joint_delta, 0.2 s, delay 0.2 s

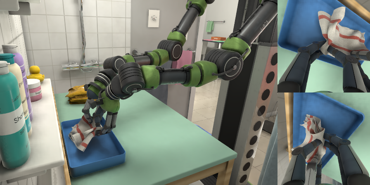R joints -17 34 57 15 -37 160, 753 2 870, 23 11 -97, -85 -46 -26, 0, tips 0 -12 144, 12 4 147, -12 3 146. L joints -5 34 58 40 -63 102, 744 96 868, 26 -2 -97, 34 -93 11, 0, tips 0 16 143, 12 -2 146, -12 0 145. Torso joints 655. Base. Camera 890 697 1238, -41 -85 -34, -91 42 3

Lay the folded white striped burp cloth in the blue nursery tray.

R502525446512497497500t500529483i500475485m500478487 L500527442503499500500t500473485i500523486m500520488 B500500500
